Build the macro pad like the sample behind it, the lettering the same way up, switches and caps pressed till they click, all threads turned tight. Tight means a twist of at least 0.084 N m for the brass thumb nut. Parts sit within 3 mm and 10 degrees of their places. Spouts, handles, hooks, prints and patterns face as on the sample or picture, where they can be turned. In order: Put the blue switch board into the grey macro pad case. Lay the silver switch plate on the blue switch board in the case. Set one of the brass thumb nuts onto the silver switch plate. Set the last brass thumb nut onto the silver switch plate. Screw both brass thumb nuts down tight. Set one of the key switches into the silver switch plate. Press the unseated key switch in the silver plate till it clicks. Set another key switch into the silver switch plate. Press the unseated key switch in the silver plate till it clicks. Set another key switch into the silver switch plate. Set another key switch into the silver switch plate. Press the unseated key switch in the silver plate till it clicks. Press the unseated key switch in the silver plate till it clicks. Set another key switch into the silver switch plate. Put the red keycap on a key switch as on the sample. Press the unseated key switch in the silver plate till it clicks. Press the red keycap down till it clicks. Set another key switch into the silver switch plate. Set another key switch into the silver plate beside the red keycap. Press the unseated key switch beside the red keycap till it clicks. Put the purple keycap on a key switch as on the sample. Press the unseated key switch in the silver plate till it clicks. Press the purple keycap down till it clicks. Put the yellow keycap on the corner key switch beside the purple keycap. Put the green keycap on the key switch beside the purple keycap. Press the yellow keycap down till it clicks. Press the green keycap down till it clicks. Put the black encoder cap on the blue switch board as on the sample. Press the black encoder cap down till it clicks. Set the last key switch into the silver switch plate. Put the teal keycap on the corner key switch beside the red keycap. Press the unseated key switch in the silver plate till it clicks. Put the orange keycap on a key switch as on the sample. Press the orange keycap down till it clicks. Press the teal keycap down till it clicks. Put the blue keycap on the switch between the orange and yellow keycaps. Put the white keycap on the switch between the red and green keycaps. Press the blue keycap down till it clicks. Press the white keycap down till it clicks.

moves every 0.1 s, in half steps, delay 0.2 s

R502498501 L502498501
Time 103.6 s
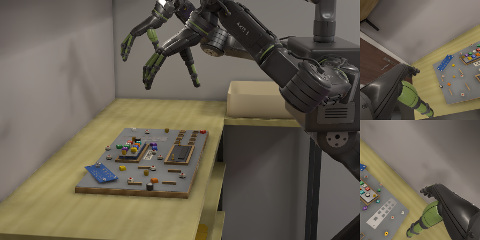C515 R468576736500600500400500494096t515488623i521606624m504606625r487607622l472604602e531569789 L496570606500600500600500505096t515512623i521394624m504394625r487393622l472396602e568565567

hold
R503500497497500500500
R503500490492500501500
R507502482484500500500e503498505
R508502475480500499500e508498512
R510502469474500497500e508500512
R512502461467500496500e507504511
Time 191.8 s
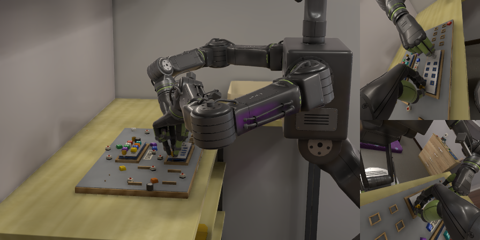C515 R500632693501600502539501408004t516537624i524557625m506555625r490543556l478542551e534576770 L494630658500600499547499412004t515464624i524446625m506444624r490457556l478459551e518585562

R502500501500574500500e531472528 L500500500500572500500
R502500501499574502500 L502498501500572500500
R502500501499570502500 L502500501502570501500
R504500501500566500500 L503500500502568501500
R504500501501566498500 L501498498500566500500
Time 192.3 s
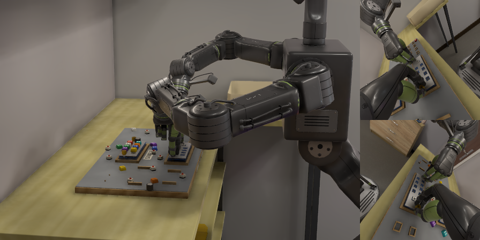C515 R500632693501600502470502405004t516537624i524557625m506555624r490543556l478542551e543570779 L494629658500600499480499402004t516464624i524446625m506444625r490457556l478459551e515586566

R504500501501570498500 L500498500499568502500
R503500500501574498500 L502498501499572502500e471494559
R503500500502582501500 L502498501499580502500
R503500500502592501500e450508453 L500500500499590502500
R503500500500596500500 L500500500500594500500
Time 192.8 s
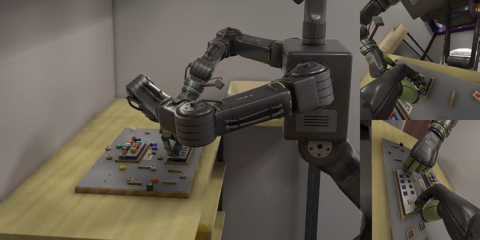C515 R500632693502600501418502443004t515538624i524557625m506556625r490543556l478542551e543568779 L494629658500600500425500434004t516464624i524446625m506444625r490457556l478459551e508588580

R501500498501584498500e443502434 L502498501500582500500e479468569
R501500498503564500500 L502498501499562502500e485450550
R503500500503536500500 L500498500499534502500
hold
R503500500500502500500t500509497i499497498m500494497 L503500500
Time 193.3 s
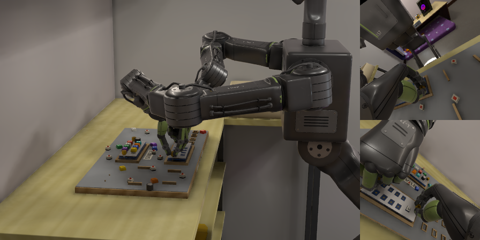C515 R500631693501600501401501516004t515537624i524557625m506556625r490543556l478542551e530570764 L494629658500600500400500504004t516464624i524446625m506445624r490457556l478459551e502581598

Rt500510497i499496498m500493497
Rt500512496i499495498
Rt500509497i499496499m499494498 Lt500491497i498505498m500504498
Rt500503499i500499500m500498499 Lt500497499i499502499m500501499
R501498498t500499500i500501500m500501500 L502498501t500501500i500499500m500499500
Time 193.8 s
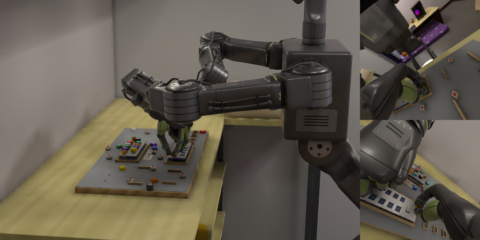C515 R500631693501600501402501522004t516537624i524557625m507556625r490543556l478542551e529570763 L494629658500600499400500509004t516464624i524446625m506445624r490457556l478459551e502580599

Rt500497500i500503500m500503500 Lt500503500i500497500m500497500
R500498500498496499500t500495500i500505500m500505500 L502498501502496501500t500505500i500495500m500495500
R500498500500478500500t499492500i500508500m500508500r500498503l501498503 L500498500502478501500t499508500i501489499m500491500r500502504l500500503e503494481
R503498500500454500500i500505500m500507500r500499503l500499503 L501496498500454500500t499504501i500489500m500493501l501501503
R503496500500430500500t500497500m500504500r500498506l500499504 L503496497500432500500i499494500m500496501r500502507l501502506
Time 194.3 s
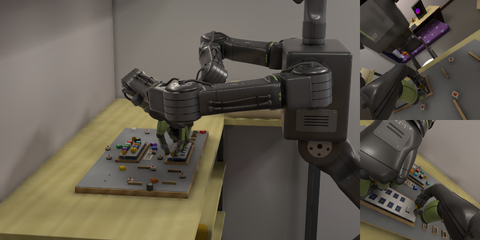C515 R500631693502600500402502518013t516533624i524561625m506560625r490543556l478542551e529570763 L494629658500600500400500506013t516468624i524441625m506440624r490457556l478459551e502580599

R502496501499414502500t500499500r500499503e557492563 L503498497500418500500i499499500r500500504
R502498501497414500500r500500502l501498504 L503498497500416500500i499502500r500500504l500500503
R500496500497420500500r500500502 L501498498500420500500l500500502
R500498500500426500500l501499503 L501498498500428500500r500500502e524496440
R500496500499434502500r500500502 L503498500500434500500
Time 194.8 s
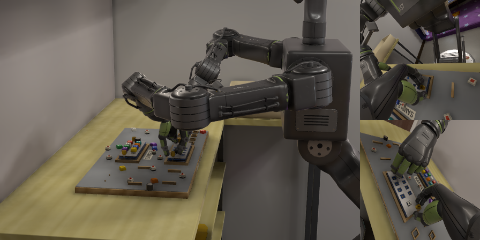C515 R500632693502600501413503451022t515528624i524565625m506566625r490541562l478539557e540568776 L494629658500600499419499441022t515472625i524434625m506435625r490459564l478460558e506581583

R500496500497440500500r500500502 L503498497502440501500r500501501l501500501
R500496500499440502500r500500502 L504498498502444501500r500501501
R500498500499440502500 L503498500500442500500e522486461
R503500500500438500500r500499501 L503498500501440498500
R503500500500434500500 L501498498500438500500
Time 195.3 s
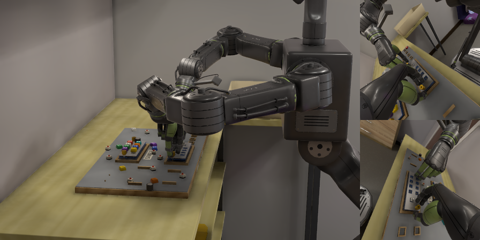C515 R500631693502600501457502410023t515528624i524565625m506566625r490541565l479539559e544567780 L494629658499600499467499406022t515471625i523435625m506435625r490460566l479461559e513579569

R501498498500432500500 L503498500500436500500e515474476
R501498498500434500500 L503498500500434500500
R504498501500434500500e466514466 L504498501500436500500
R507500501500432500500i500499500 L504498501500436500500
R509500502500430500500 L504496501500434500500
